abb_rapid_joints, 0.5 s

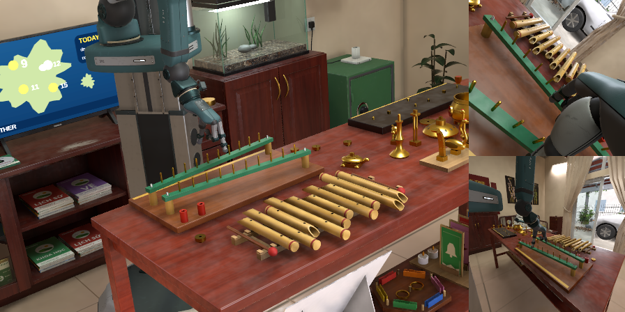R joints -60 50 137 -44 -1, 240 347 905, 0 -1 -100, 48 88 -1, 71, tips 15 -12 123, 15 105 124, 6 43 75. Torso joints 801. Base. Camera 1891 1069 1551, -87 -34 -36, -33 94 -10
MoveAbsJ [-60.5,50.5,136.6,-43.5,-0.9], vmax, fine, tool0;
g_MoveTo 71.3;
Set_thumb [15.1,-12.1,123.1];
Set_index [15.4,105.1,123.9];
Set_middle [6.1,43.4,75.2];
Set_torso [800.8];
Set_base [0.0,0.0,0.0];

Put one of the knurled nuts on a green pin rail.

MoveAbsJ [-64.4,48.7,133.0,-38.2,-0.6], vmax, fine, tool0;
g_MoveTo 39.1;
Set_thumb [15.2,10.1,124.4];
Set_index [15.4,81.1,125.3];
Set_middle [6.3,43.4,73.9];
Set_base [-0.1,0.0,0.0];
